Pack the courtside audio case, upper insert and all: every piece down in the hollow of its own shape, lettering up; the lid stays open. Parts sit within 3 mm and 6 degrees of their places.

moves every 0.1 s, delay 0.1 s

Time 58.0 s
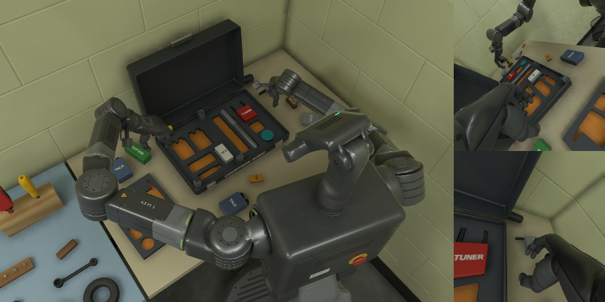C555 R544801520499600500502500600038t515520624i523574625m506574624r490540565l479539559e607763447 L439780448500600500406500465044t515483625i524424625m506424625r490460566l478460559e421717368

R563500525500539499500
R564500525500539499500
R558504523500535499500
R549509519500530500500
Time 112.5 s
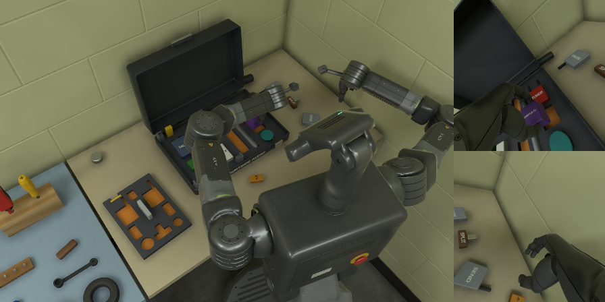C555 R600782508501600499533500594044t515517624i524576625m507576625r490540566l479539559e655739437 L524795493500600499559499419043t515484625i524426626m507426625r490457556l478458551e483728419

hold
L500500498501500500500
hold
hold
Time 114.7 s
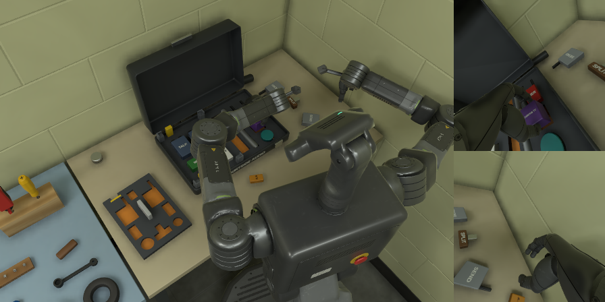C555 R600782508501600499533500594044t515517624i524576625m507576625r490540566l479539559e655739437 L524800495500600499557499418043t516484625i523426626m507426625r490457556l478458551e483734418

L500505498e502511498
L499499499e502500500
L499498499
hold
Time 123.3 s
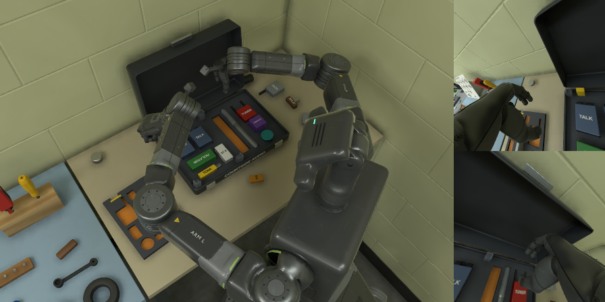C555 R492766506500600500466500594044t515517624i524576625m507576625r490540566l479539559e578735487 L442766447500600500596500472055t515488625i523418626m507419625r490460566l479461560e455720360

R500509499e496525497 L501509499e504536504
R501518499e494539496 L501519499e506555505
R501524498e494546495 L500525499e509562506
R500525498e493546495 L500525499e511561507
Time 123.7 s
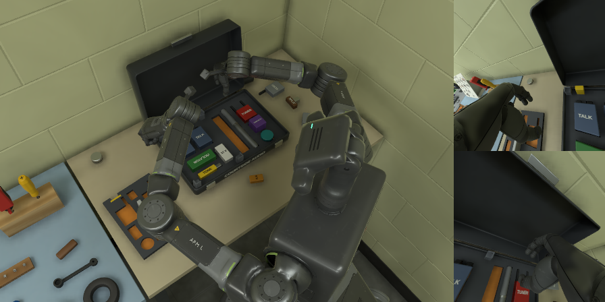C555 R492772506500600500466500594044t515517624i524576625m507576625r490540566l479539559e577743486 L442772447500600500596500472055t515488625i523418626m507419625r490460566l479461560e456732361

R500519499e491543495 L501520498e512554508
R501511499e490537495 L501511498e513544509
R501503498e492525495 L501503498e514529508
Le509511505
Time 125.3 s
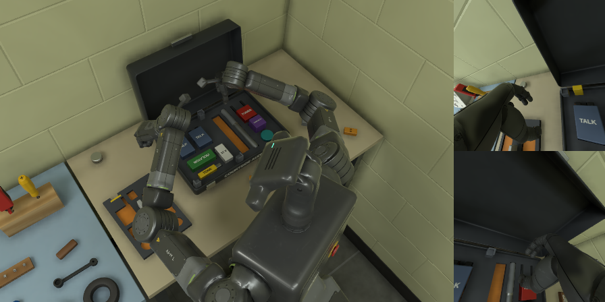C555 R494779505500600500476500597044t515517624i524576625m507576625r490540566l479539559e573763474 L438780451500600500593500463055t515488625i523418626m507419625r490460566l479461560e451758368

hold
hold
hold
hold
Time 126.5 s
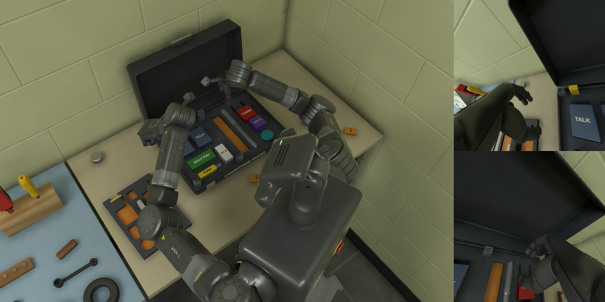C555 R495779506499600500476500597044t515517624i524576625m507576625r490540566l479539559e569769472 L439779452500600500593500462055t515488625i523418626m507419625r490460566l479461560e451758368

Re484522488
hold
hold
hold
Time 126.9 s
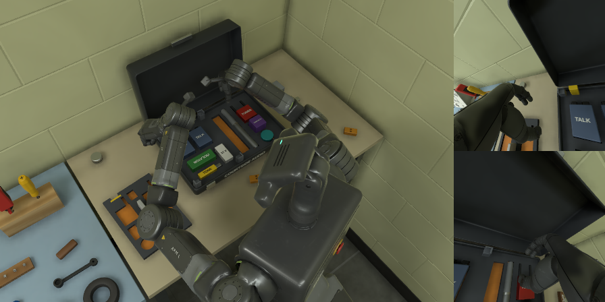C555 R495779506500600500476500597044t515517624i524576625m507576625r490540566l479539559e565775469 L440779452500600500593500462055t515488625i523418626m507419625r490460566l479461560e451758368

R503499501500499500500 L499491500502498499500t500497500i500503500m500503500e497492501
R509498505500497500500 L496480502506496497500t500495500i500505500m500505500e492484500
R522498514501494500500 L491466508515490493500m500505500e487476498
R535498524501490500500 L487457515525483489500t499495500i500505500m500505500e484472495
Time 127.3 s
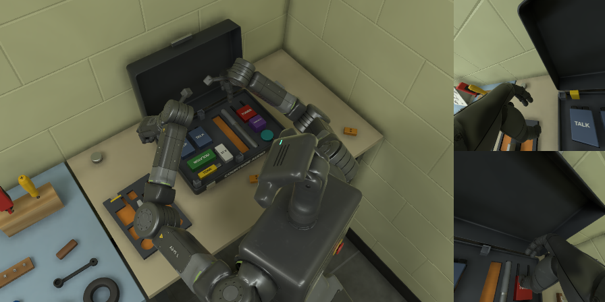C555 R499779509500600500471500596044t515517624i524576625m507576625r490540566l479539559e570774469 L438773454504599510595499469046t516484625i523423626m507423625r490460566l479461560e448753368

R548499533500486500500e550491498 L484450521535477488500t499496500i500505500m500504500e481469491
R556498538500483500500e553489495 L482449524540474488500t500496500e481469488
R558498540500483500500 L483456525543473491500m500502500e484473489
R558498540501483500500 L483466525543473494500t501491498i500505499m500505499r500499498l500500498e490477493
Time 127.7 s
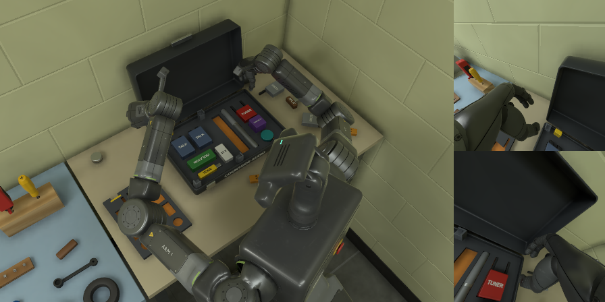C555 R520779524500600500451500587044t515517624i524576625m507576625r490540566l479539559e591770468 L431752466505579561600492501037t515480625i523427626m507427625r490460566l479461560e441740364

R557498541501482500500 L486481523540475498500t500499500i500501500m500501500r500499500l500501500e498484500
R556500539501483500500 L488493520533480500500i500499500m500499500r500500501l500500501e505491507
R551506536500485499500 L493499514523486501500r500500501l500500501e507495508
R543512529500487499500 L496499506513492501500e505496506
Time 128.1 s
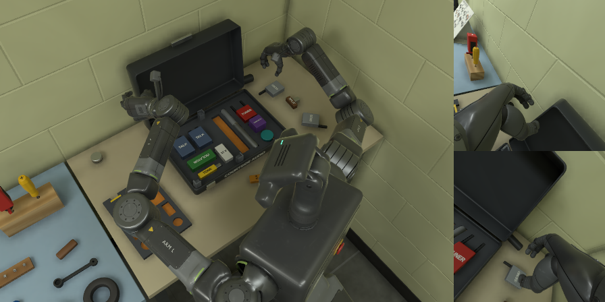C555 R543781541500600500432500573044t515517624i524576625m507576625r490540566l479539559e601764467 L425747476484543589596485525035t515478624i523428625m507428625r490460566l479461560e441736365

R527512518501491499500
R514510508 L499499498
R505506501501498500500
R502502499
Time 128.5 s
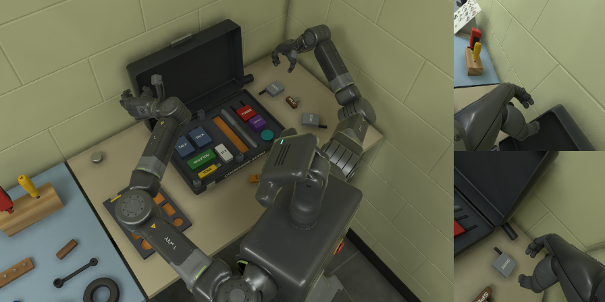C555 R551785546500600500426500567044t515517624i524576625m507576625r490540566l479539559e601764466 L424746477481539590595484527036t515479625i523428625m507428625r490459566l479461560e441735365

hold
hold
hold
L499505507t500494500i500505500m500504500
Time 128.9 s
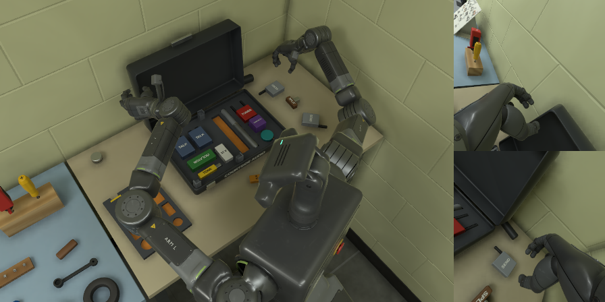C555 R551786547500600500426500567044t515517624i524576625m507576625r490540566l479539559e601764466 L425746477481539590595484527036t515479625i523428625m507428625r490459566l479461560e441735365

L497510515
L497510519t500494500i500505500m500504500
L497505517t500495500i500505500m500504500
L498501512t500495500i500505500m500504500
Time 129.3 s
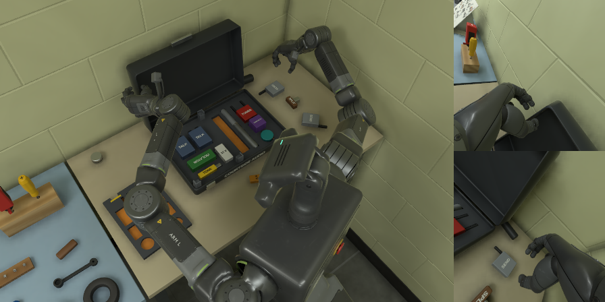C555 R551786547500600500426500567044t515517624i524576625m507576625r490540566l479539559e601764466 L423750485481539590595485527023t515472625i523434626m507433625r490459566l479461560e447737371

L499499507t500496500i500505500m500504500
L499498502501500499500t500495500i500505500m500505500
Lt500495500i500505500m500505500
Lt500495500i500506500m500505500
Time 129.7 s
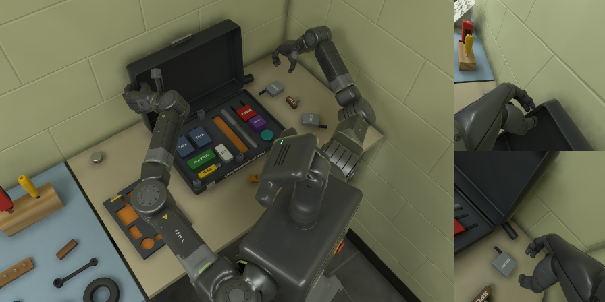C555 R551786546500600500426500567044t515517624i524576625m507576625r490540566l479539559e601764466 L423750487482539590595484526013t515466625i523440626m507438625r490459566l479461560e450736373

Lt500495500i500506500m500505500
Lt500495500i500506500m500505500
Lt500495500i500500499m500505500
Lt500497499i500503499m500501500
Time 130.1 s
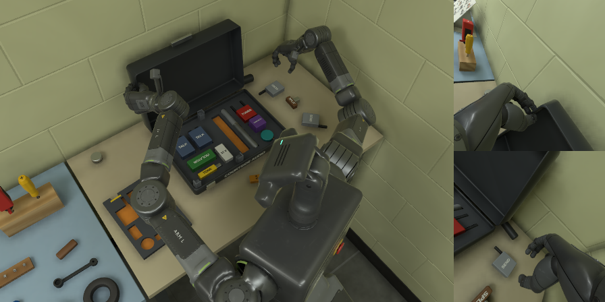C555 R551786546500600500426500567044t515517624i524576625m507576625r490540566l479539559e601764466 L423750487481539590595483527003t515462625i524444626m507444626r490459566l479461560e449736372

Lt500491497i499507498m499503498r500500499l500500499
Lt501485494i498511497m499506496r500500497l501500497
Lt502482493i497512496m499509496
Lr500500497l501499497
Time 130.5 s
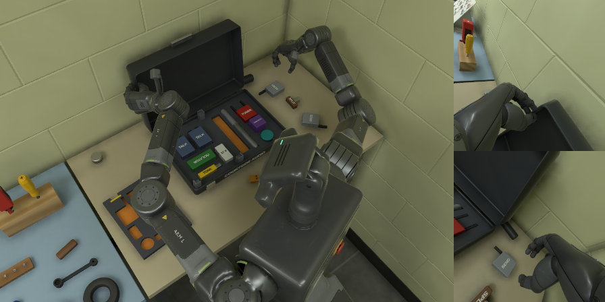C555 R551786546500600500426500567044t515517624i524576625m507576625r490540566l479539559e601764466 L423750487481539590595484527001t515461625i524445626m506444625r490459564l479461557e449736373

Lr500500497
Lm500507496r500500497l500500498
Lr500500497l500500498
L503498498500501501500
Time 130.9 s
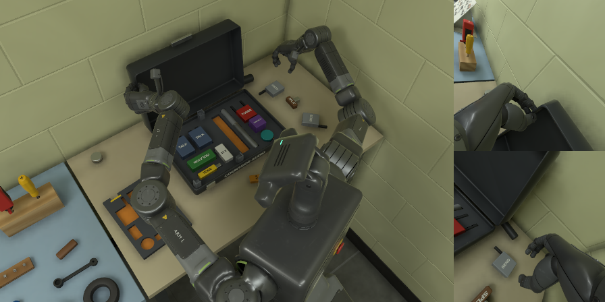C555 R551786546500600500426500567044t515517624i524576625m507576625r490540566l479539559e601764466 L423750487481539590595484527001t515461625i524445626m507444625r490460560l479460554e450736373

L505497494r500499497l500499498
L508497490502500502500
L512496483503500503500e489502490
L517496477504500504500r499499498l500499498e485503485
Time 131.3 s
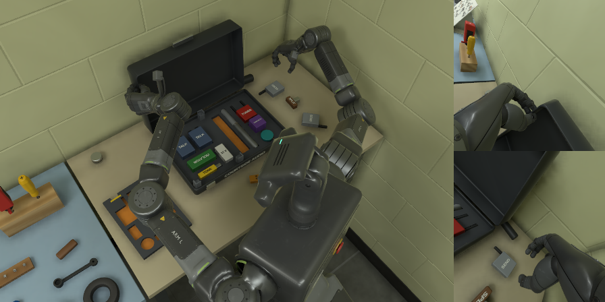C555 R551786547500600500426500567044t515517624i524576625m507576625r490540566l479539559e601764466 L425750484479537591595486527001t515460624i524445626m507444625r490459558l479459553e447737370

L521498472505499504500e484505483
R500499498 L523500469506499504500
L524503467506499505500
L524506467506499505500e493528486
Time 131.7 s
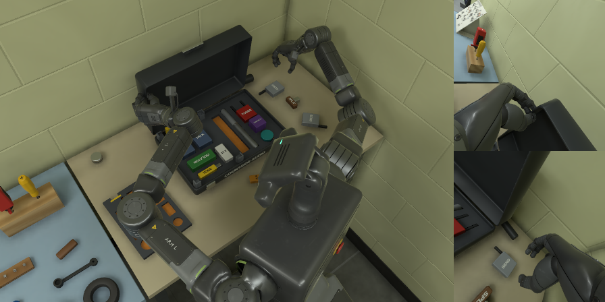C555 R550786546500600500426500567044t515517624i524576625m507576625r490540566l479539559e601764466 L433750472475528593595490528001t515460624i524445626m507444625r490458556l478458551e440740363

L524509467507499505500e498539487
L524512467507499505500e502545487
L523514469507499505500e506545487
L522517470506498505500e509546487
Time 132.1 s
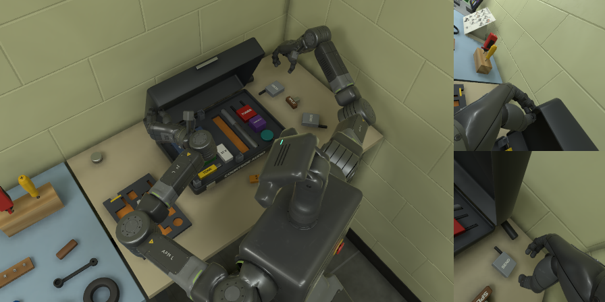C555 R550786546500600500426500567044t515517624i524576625m507576625r490540566l479539559e601764466 L442754459472517594595494530000t514460624i524445626m507445624r490458556l478458551e440757357

L521519471506498505500e513546486
L521522471507498505500e516547484
L520524473507498505500e519546481
L518527474507498505500e522545479
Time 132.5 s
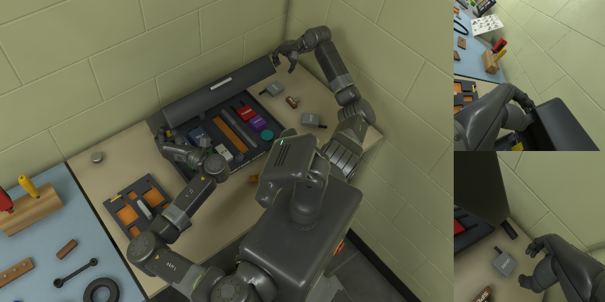C555 R551786546500600500426500567044t515517624i524576625m507576625r490540566l479539559e601764466 L450762448468506595595498532000t514460624i524445626m507445624r490458556l478458551e446776350

L516527477506499505500e524542478
L514526480506499504500t505483493i497511495m499506497r500499500e526539478
L511523484505499504500e525532481
L508518489503499503500e522525485
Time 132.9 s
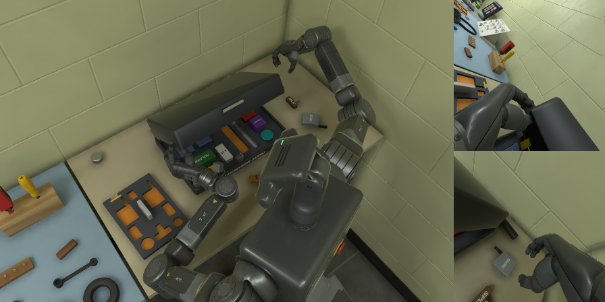C555 R551786546500600500426500567044t515517624i524576625m507576625r490540566l479539559e601764466 L456772440466496594594501534000t514460624i523446626m506445624r490457556l478458551e455792341

L505512493502499502500e516516490
L503506496e509508496
L501502498
hold
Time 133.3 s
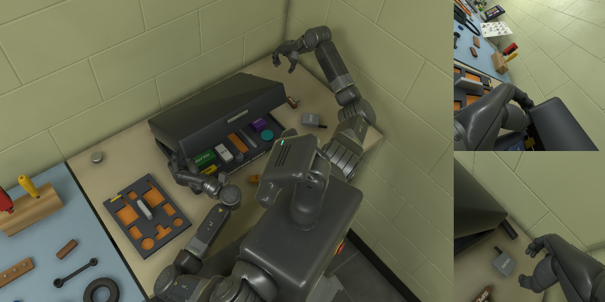C555 R551786546500600500426500567044t515517624i524576625m507576625r490540566l479539559e601764466 L458776438465493593594502535000t514460624i523446625m506445624r490457556l478458551e460796338

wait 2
Lt503491497i499505498m500503499
L500501499499500499500t501500500i500501500m500501500
L502504498497501498500t500501500i500499500m500499500
L503508496496501497500t500501500i500498500m500498500
L505512495494501495500t500502500i500498500m500498500
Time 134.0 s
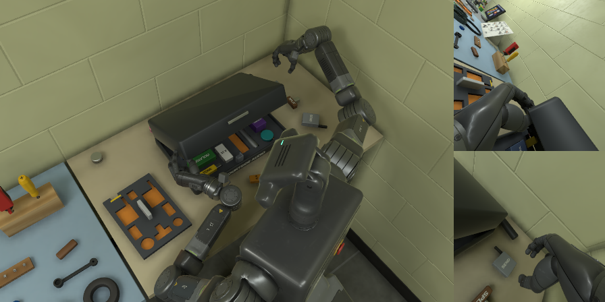C555 R551785546500600500426500567044t515517624i524576625m507576625r490540566l479539559e601764466 L458777437465496594594501535003t514462624i523444626m507444625r490457556l478458551e460797337

L506515494492502494500t500503500i500498500m500497500
L506517494491502493500t501510500i500491500m500491500r500501502l500501503
L507518493490502493500t502517499i500487498m499484499r500502506
L508519492490501492500t502524499i500481499m500482500r500500505l501502506
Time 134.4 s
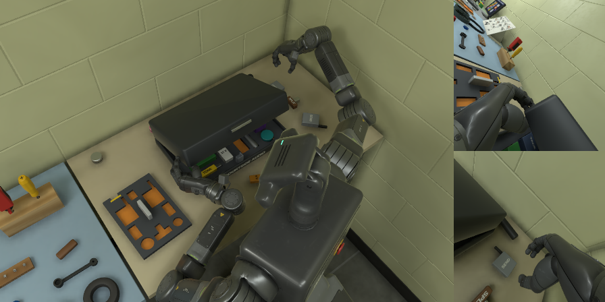C555 R551786546500600500426500567044t515517624i524576625m507576625r490540566l479539559e601764466 L460783436467507594594498533011t513465624i524439626m507439625r490458557l478459551e461798335

L507519492490501492500t502524498r500501503e515511492
L506519492490502492500t502519498i500493500r500500502l500500503e515511492
L507518492490502493500i500499500m500499500r500500502l500500502e511507494
L507518493491502493500t503504499r500500502e507504497
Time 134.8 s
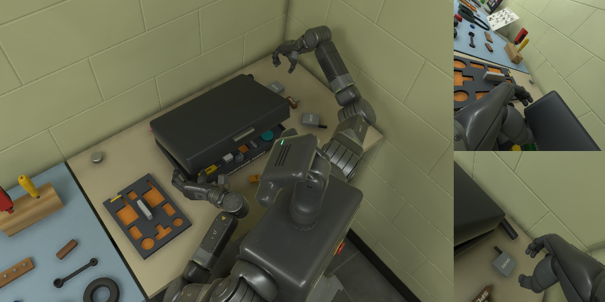C555 R551786546500600500426500567044t515517624i524576625m507576625r490540566l479539559e601764466 L464793432472526593595491531057t515493622i524421625m507421625r490459563l478460557e467803331

L507518493491501493500t502499500r500500502e506503498
L506518493491501493500t502496501l501500501
L506516493491501493500t502494501r500500502
L505514494493501494500t502494501r500501501
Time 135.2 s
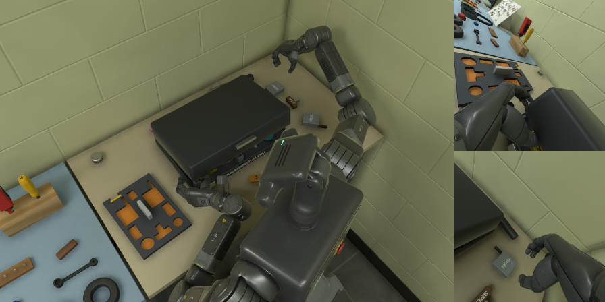C555 R551786546500600500426500567044t515517624i524576625m507576625r490540566l479539559e601764466 L467802430477540589594487531055t515492622i524422625m506421625r490459565l479461559e469804329

L503510495494501495500t502495501r500501501
L501506497t502496501
hold
L499500499500500499500t501497501
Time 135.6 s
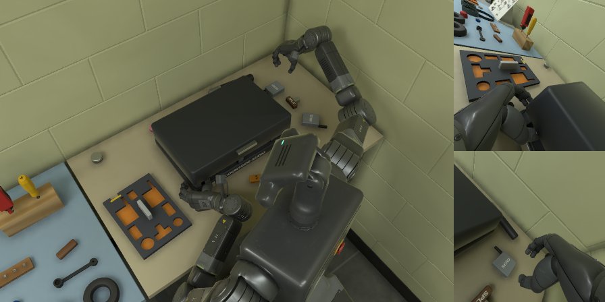C555 R551786546500600500426500567044t515517624i524576625m507576625r490540566l479539559e601764466 L469806428480547586594484531050t515487624i524422625m506421625r490460566l479461559e470805328

Lt501497501
hold
Lt502496500
hold
Re503496501 Lt503497500
Re511486501
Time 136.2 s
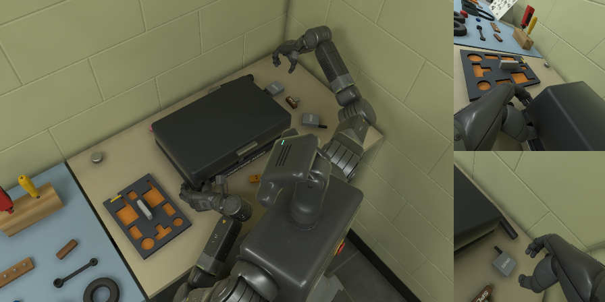C555 R551786546500600500426499567044t515517624i524576625m507576625r490540566l479539559e602763466 L469806428480547586594483531048t514485624i524422625m506421625r490460566l479461559e470805328

Re517477500
Re518472500
Re516472500
Re512474501 Lt504498500
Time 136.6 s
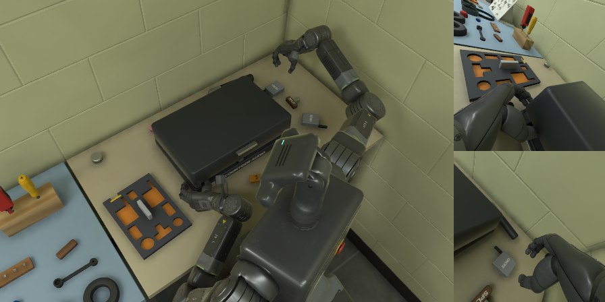C555 R551785546500600500426500567044t515517624i524576625m507576625r490540566l479539559e609753466 L469806428480547586594483531048t514484624i524422625m506421625r490460566l479461559e470805328

hold
L499499500
R499499499
hold
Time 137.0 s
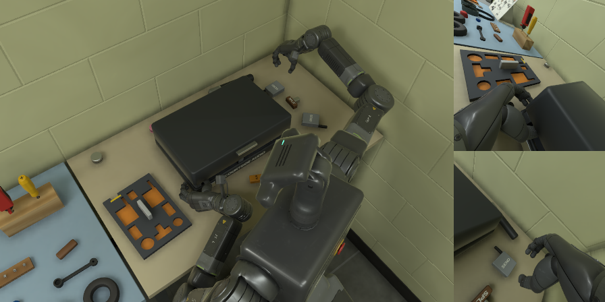C555 R551785546500600500426500567044t515517624i524576625m507576625r490540566l479539559e610749467 L469806428480547586594483531048t515484624i524422625m506421625r490460566l479461559e470805328

hold
Rt500498500i500502500m500501500
R498499499500501499500
Ri500501500
R499499500
Lt504499500
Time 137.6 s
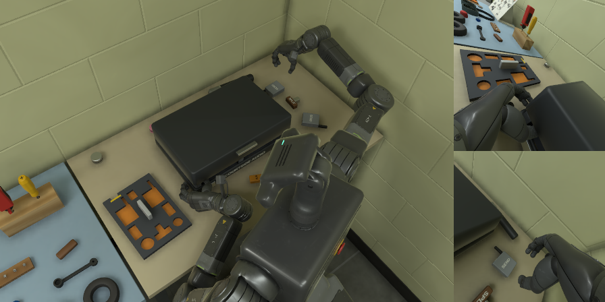C555 R551786546501600500426500568047t515516624i524578625m507577625r490540566l479539559e610749467 L469806428480547586594483531047t515484624i524422625m506421625r490460566l479461559e470805328

R499499499
hold
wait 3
Lt504500500
R498500500
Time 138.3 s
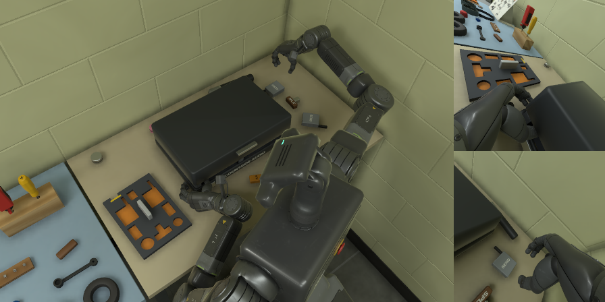C555 R551786546501600500426500568047t515516624i524578625m507577625r490540566l479539559e610749467 L469806428480547586594483531048t515484624i524422625m506421625r490460566l479461559e470805328

Lt504500501
hold
hold
Lt505498500
Re497508500
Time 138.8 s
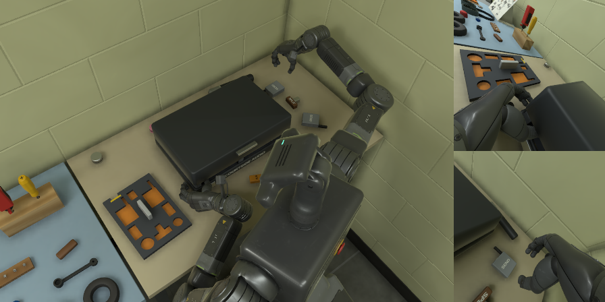C555 R550786547501600500426500568047t515516624i524578625m507577625r490540566l479539559e610748467 L469806428480547586594483531049t515485625i524422625m506421625r490460566l479461559e470805328

Re491520500
Re487526500
Re485525500
hold
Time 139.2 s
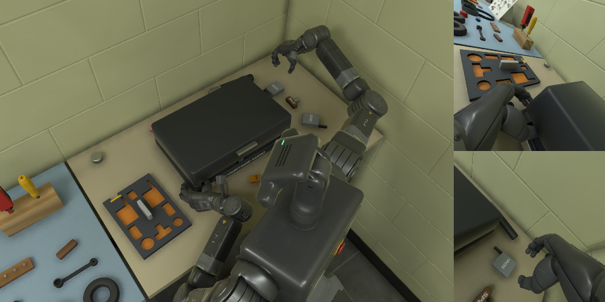C555 R550786547500600500426500568047t515516624i524578625m507577625r490540566l479539559e606757467 L469806428480547586594483531048t515485625i524422625m506421625r490460566l479461559e470805328

Lt504499500
hold
hold
R496492499499500500500
R489485499498502500500
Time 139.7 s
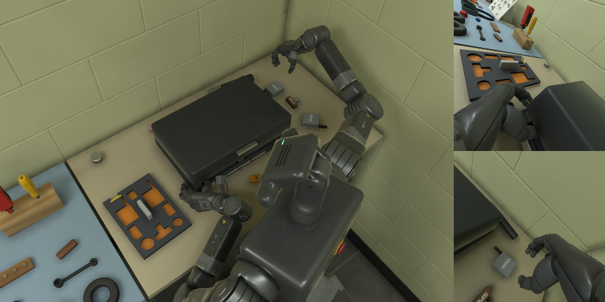C555 R550786547501600500426500568047t515516624i524578625m507577625r490540566l479539559e605758467 L469806428480547586594483531048t515485625i524422625m506421625r490460566l479461559e470805328

R475481501498505499500e483490513
R462481503497508497500e470492517
R452485504496510496500e452502519 Lt503499499
R443490505496513496500e437507519
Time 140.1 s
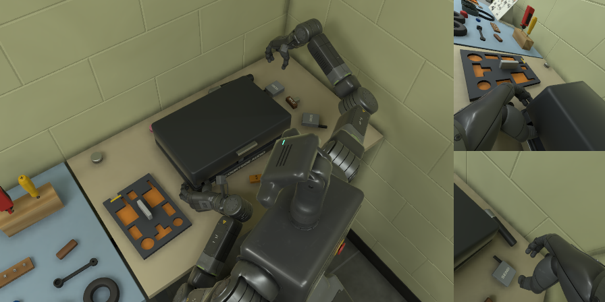C555 R541780547502600497431504572047t515516624i524578625m507577625r490540566l479539559e598755471 L469806428480547586594484531048t515485625i524422625m506421625r490460566l479461559e470805328

R435496505495514496500e428504516 Lt503499500
R432502506495514496500
R438511505496512497500
R455526503497509498500
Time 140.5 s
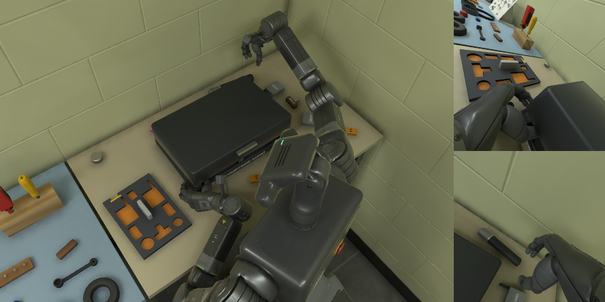C555 R514779549507599487448515584047t515516624i524578625m507577625r490540566l479539559e564755478 L469806428480547586594483531048t515485624i524422625m506421625r490460566l479461559e470805328

R474538501498506499500
R490545500
R497544499
R501535499
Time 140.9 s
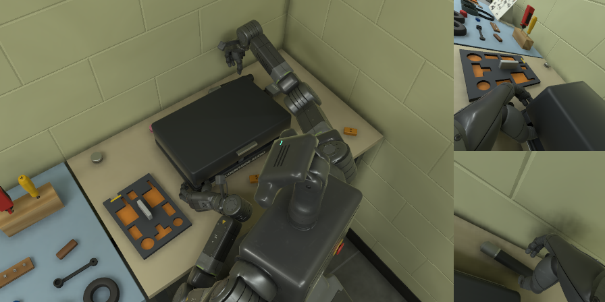C555 R504795550508598484454518587047t515516624i524578625m507577625r490540566l479539559e558760476 L469806428480547586594483531049t515485624i524422625m506421625r490460566l479461559e470805328

R500522499
R500509499
R500502499
hold
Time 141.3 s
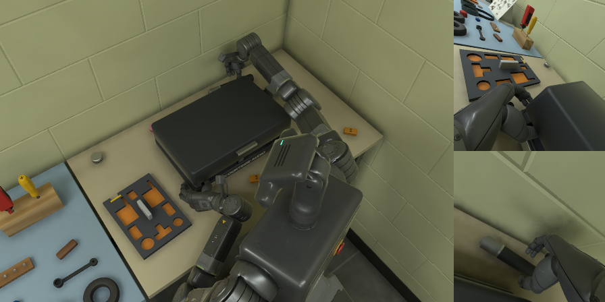C555 R504803550508598484454518587047t515516624i524578625m507577625r490540566l479539559e558762475 L469806428480547586594483530048t515485624i524422625m506421625r490460566l479461559e470805328

hold
Lt503498500
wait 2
R501497498
hold
R500498499
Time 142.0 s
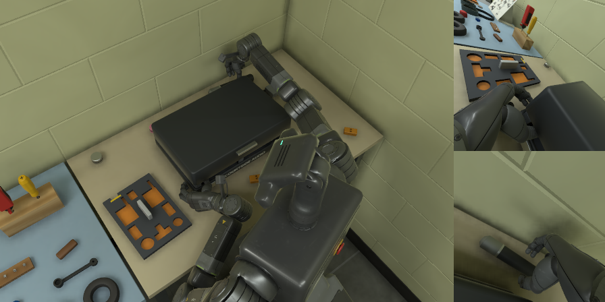C555 R504803550508598484454518587047t515516624i524578625m507577625r490540566l479539559e558762475 L469806428480547586594483531048t515485624i524422625m506421625r490460566l479461559e470805328

hold
Lt504498501
R499500499
R498504498501500499500
R497510498
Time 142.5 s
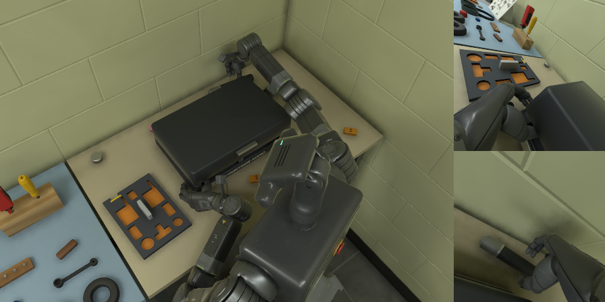C555 R504803550508598484454518587047t515516624i524578625m507577625r490540566l479539559e558763475 L469806428480547586594483530048t515485625i524422625m506421625r490460566l479461559e470805328

R497518498
R499521499
R500514499
Lt504498499
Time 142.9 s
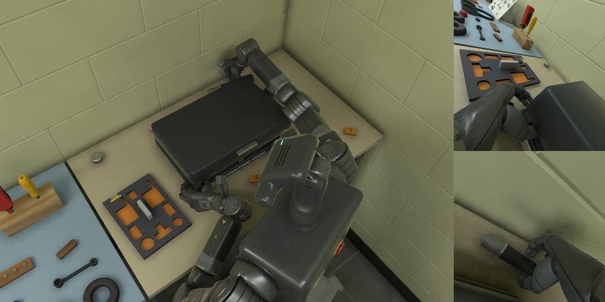C555 R503811550509598485455518587047t515516624i524578625m507577625r490540566l479539559e557765474 L469806428480547586594483530048t515485625i524422625m506421625r490460566l479461559e470805328

hold
hold
R500499499t500504500i500496500m500496500
R500499499500500501500t500506500i500495500m500495500
Ri500495500m500495500
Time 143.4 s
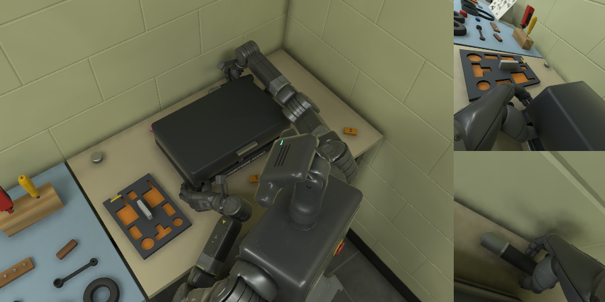C555 R503811550508598485454517587043t515517624i524575625m507575625r490540566l479539559e557765474 L469806428480547586594483531048t515484624i524422625m506421625r490460566l479461559e470805328

Rt500505500i500495500m500495500
Rt500504500i500495500m500495500 Lt504500500
Rt500504500i500495500m500495500 Lt504500501
Rt500501500i500495500m499500500
